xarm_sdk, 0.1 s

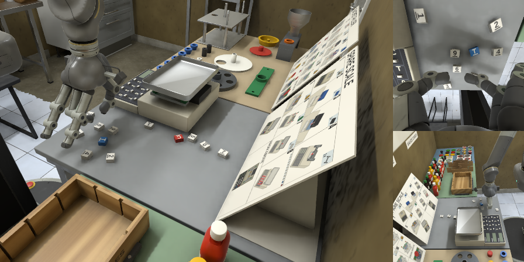R 360 194 42, 0 -4 -100, 6 -100 4, 30, tips 0 -31 157, 30 122 159, 0 23 160, -30 125 157. Camera 847 -178 470, -35 69 -63, 86 50 7
arm.set_servo_cartesian([360.3, 194.5, 42.1, 177.9, 0.2, 3.7])
arm.set_gripper_position(168)
arm.move_thumb(0.0, -30.9, 157.1)
arm.move_index(30.3, 122.4, 159.2)
arm.move_middle(0.0, 22.6, 160.1)
arm.move_ring(-30.3, 124.8, 156.8)

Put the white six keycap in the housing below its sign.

arm.set_servo_cartesian([360.3, 194.6, 38.0, 178.0, 0.1, 3.7])
arm.set_gripper_position(140)
arm.move_thumb(0.0, -24.9, 158.1)
arm.move_index(30.3, 124.8, 156.4)
arm.move_middle(0.0, 22.4, 160.1)
arm.move_ring(-30.3, 124.4, 157.2)
